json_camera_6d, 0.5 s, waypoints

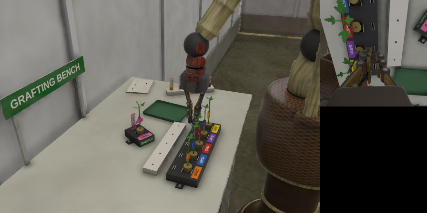R 121 44 1114, 1 88 48, -93 -16 33, 8. Base. Camera 669, -1 -88 -48
{"arm": {"position": [0.121, 0.044, 1.114], "rotation": [-0.367, 0.448, -0.815, -0.930, -0.163, 0.330], "gripper": 0.008}, "base": [0.000, 0.000, 0.000]}

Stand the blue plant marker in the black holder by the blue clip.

{"arm": {"position": [0.116, -0.002, 1.120], "rotation": [-0.437, 0.434, -0.788, -0.899, -0.199, 0.390], "gripper": 0.014}, "base": [0.000, 0.000, 0.000]}
